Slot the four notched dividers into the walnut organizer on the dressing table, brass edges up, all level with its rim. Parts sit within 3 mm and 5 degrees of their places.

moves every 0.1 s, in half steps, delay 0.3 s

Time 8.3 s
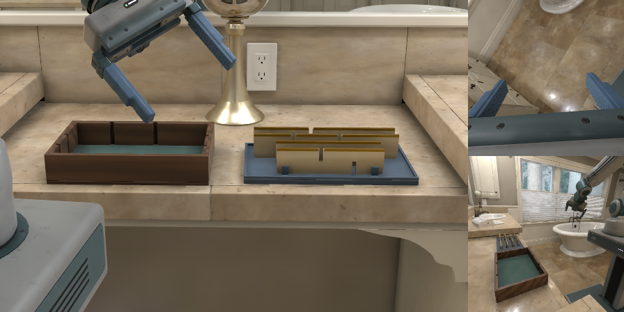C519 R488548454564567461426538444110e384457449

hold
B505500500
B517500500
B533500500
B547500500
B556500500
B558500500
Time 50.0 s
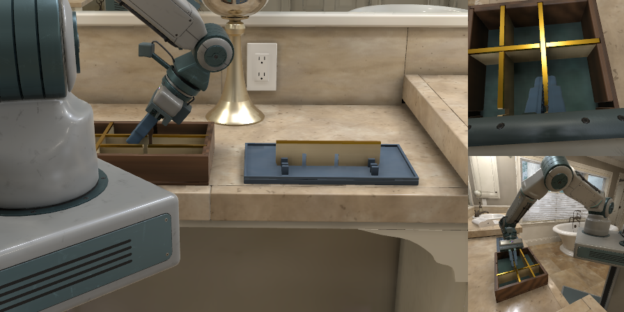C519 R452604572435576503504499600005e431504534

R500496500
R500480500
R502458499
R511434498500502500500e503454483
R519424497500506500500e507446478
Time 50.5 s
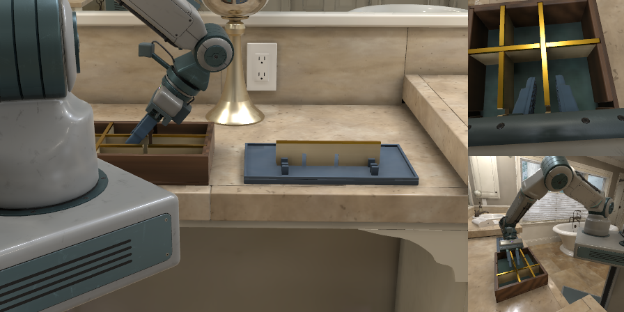C519 R452603572435576503504499600026e431503534

R523440499500520500500e508454480
R523468502498532501500
R527486504500540500500
R531490503500540500500
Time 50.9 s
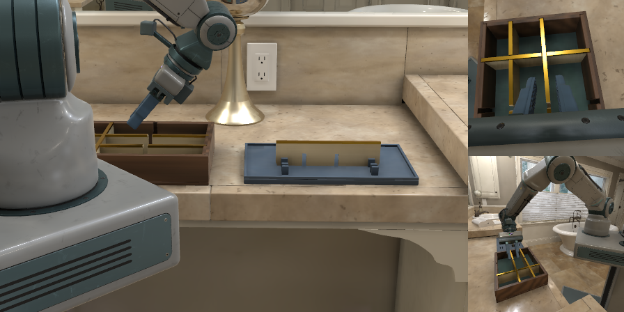C519 R454590571435576505507499600026e431493530

R534492501500540500500
R537496502500542500500
R539498500500542500500
R539496500500542500500
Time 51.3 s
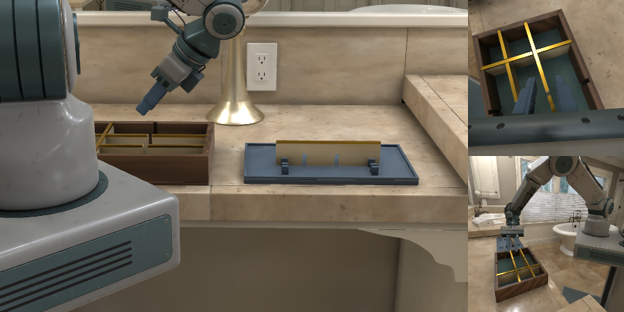C519 R460587572439576522534500594026e432489528

R540496499500540500500
R540498499499540498500e504482492
R542498498499540498500
R542496498500542500500
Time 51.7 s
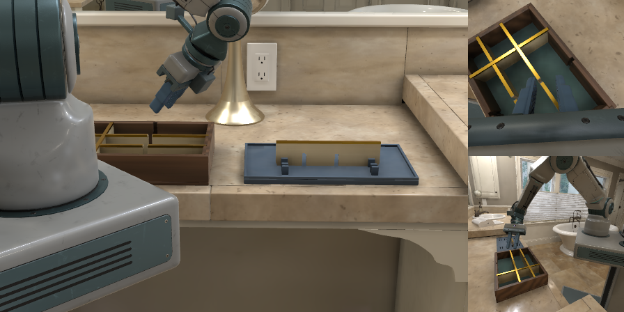C519 R468586572448576539560500580026e433487527

R544498497500542500500
R545498499500540500500
R547498498499540498500
R548498497499542498500
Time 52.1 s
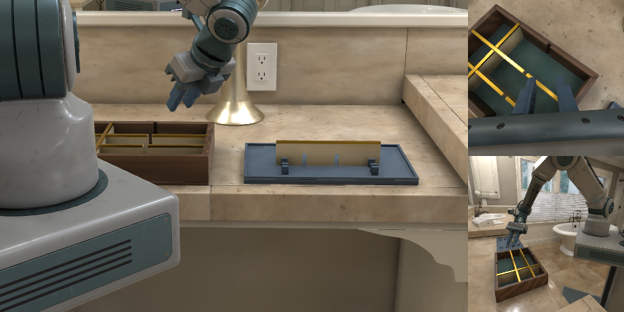C519 R477586572461576552581500559026e433484525

R548498497502542499500e498490494
R550498495502540499500
R554498495500540500500
R556498494499540498500
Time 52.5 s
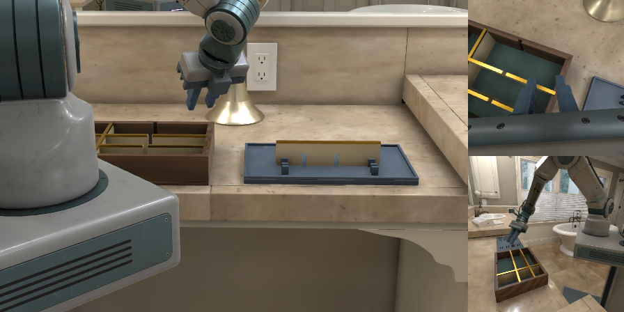C519 R486586572478577560594500534026e433483525

R552500494499540498500
R548500492500542500500
R543500493500542500500e491496497
R539500493500542500500e489496495
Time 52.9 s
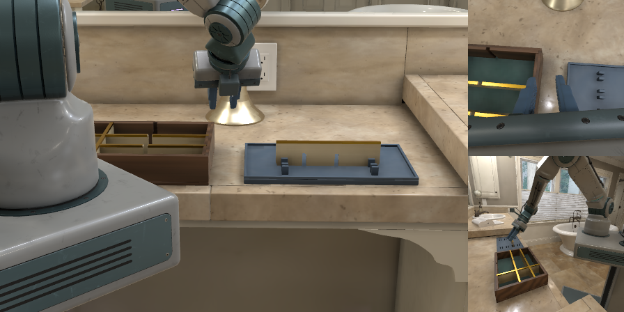C519 R497585571497577564600500506026e433482524

R535500495500540500500e485498496
R534500494500540500500e483500497
R534498494500540500500e486500497
R536498493500542500500e489498498
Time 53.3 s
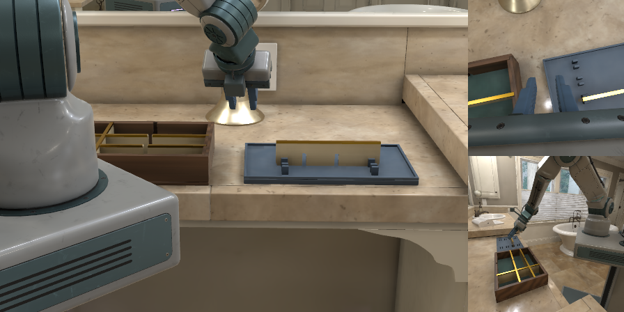C519 R506585569515577562597500476026e431482524

R538500492499542498500e492498498
R537502490499542498503
R535502491500540500500
R536500493500540500500
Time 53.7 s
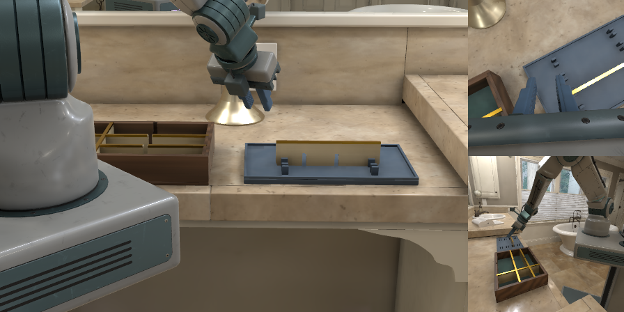C519 R513585568532577555586500449026e429482523

R539500490500542500500
R538500489500542500500
R535500488500540500500
R535500488498540501500
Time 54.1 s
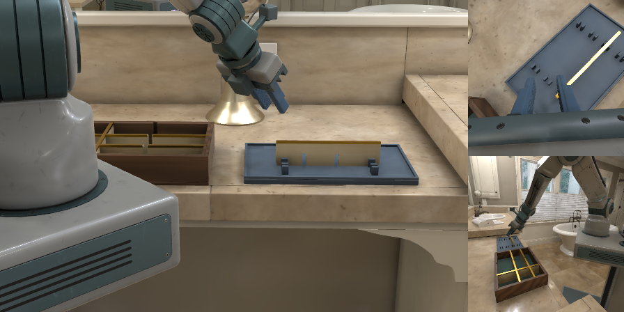C519 R521586566547577543568500427029e430481523

R537502490498540501500
R538500489500542500500
R537500487500540500500e561490490
R537500487500540500500e542506501
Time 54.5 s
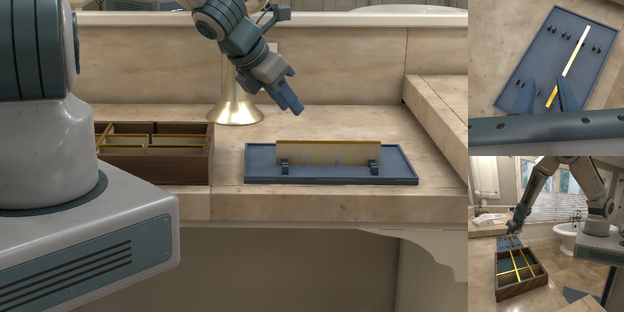C519 R528586564557578528544500410029e441476521

R535502488500540500500e527518511
R531502489500538500500e517522515
R525502490498530501500e513520513
R518500495500520500500e511516509
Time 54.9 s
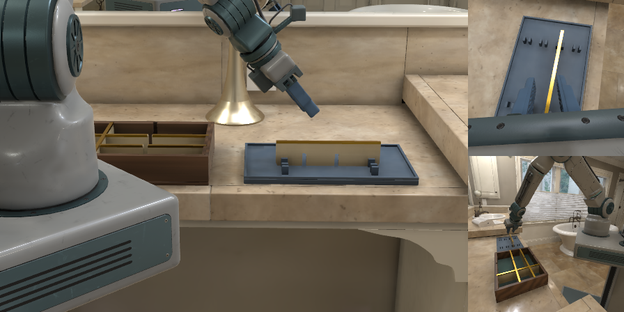C519 R536586562562578510516500401029e450476521

R511500498500510500500e506508506
hold
hold
hold
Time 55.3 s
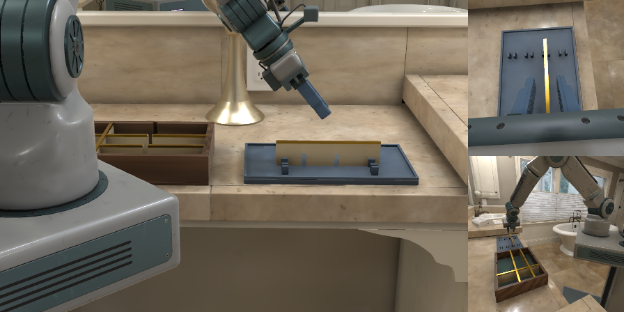C519 R540586560563578498497500400029e453479522

R500520500500500500497
R500540500502500499494e487536523
R500558500e478556536
R500564500502500499497e483558536
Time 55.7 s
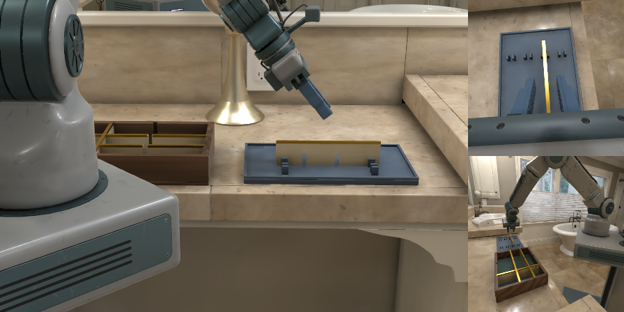C519 R541586560563578498496500400029e453480523

R500560500e493552529
R500552500e499542520
R500528500e499524510
R500510500e502508503
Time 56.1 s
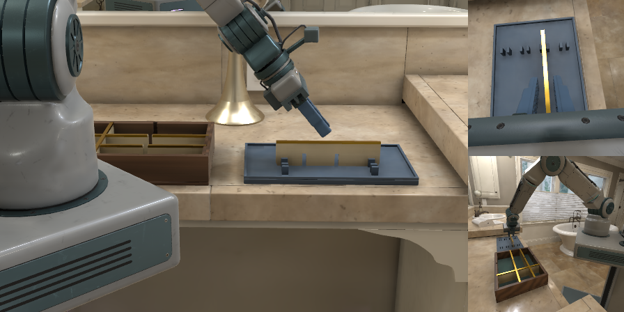C519 R540598560563578498496501400020e450491530

hold
R500500500500498500480
hold
hold
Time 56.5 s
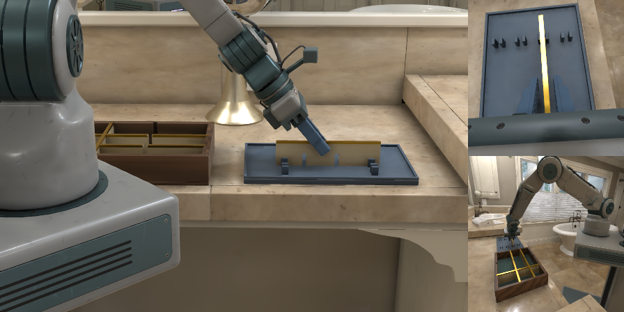C519 R540604560563578498496501400020e450494531

hold
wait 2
R500480500
R500456500
R497424499e491446472
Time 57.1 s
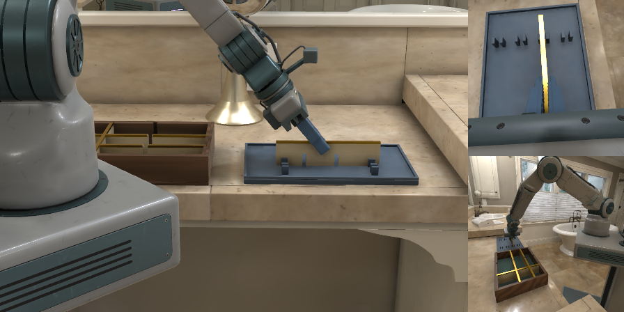C519 R540604560563578499497501400005e450494531

R492410498500498500500e482436466
R477422501500488500500e472438466
R459450503500474500500
R444478506500464500500
